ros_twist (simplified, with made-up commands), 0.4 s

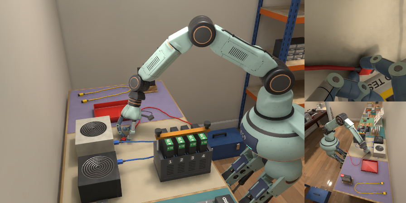R 602 -102 11, 33 27 -90, 69 59 43, 23, tips 0 28 100, 17 7 144, -12 5 143. Base. Camera 688 898 757, -18 -85 -49, -98 22 -2

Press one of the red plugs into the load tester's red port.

twist: {linear: {x: 0.000, y: 0.000, z: 0.000}, angular: {x: 0.00, y: 0.00, z: 0.00}}
gripper: {position: 0.034}
thumb: {thumb_x: 0.000, thumb_y: -0.001, thumb_z: -0.001}
index: {index_x: 0.039, index_y: 0.016, index_z: 0.008}
middle: {middle_x: -0.049, middle_y: 0.020, middle_z: 0.013}
cmd_vel: {linear: {x: 0.000, y: 0.000}, angular: {z: 0.000}}
